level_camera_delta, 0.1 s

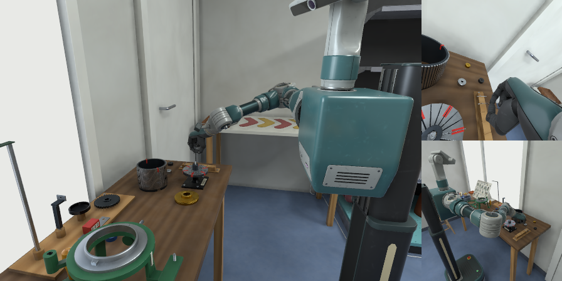R -70 377 1039, -13 98 11, -70 -18 70, 0, tips 17 40 106, 19 52 107, 7 44 66, -10 42 59, -22 41 54. Base. Camera 469, 0 29 96, 100 0 0

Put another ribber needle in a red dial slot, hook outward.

R499486472499551499501t500501500i500498499m500500501r500499501l500500500 B500500500
